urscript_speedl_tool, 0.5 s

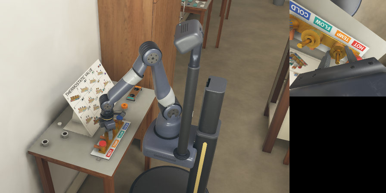R -170 1154 1212, 0 100 0, 46 0 -89, 47. Base. Camera 1218, 2 59 81, 100 -3 0

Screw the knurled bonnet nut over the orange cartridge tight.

speedl(in_tool([0.000, 0.000, 0.000, 0.00, 0.00, -0.86]), a=5)
rq_move(112)
set_base([0.000, 0.000, 0.000])
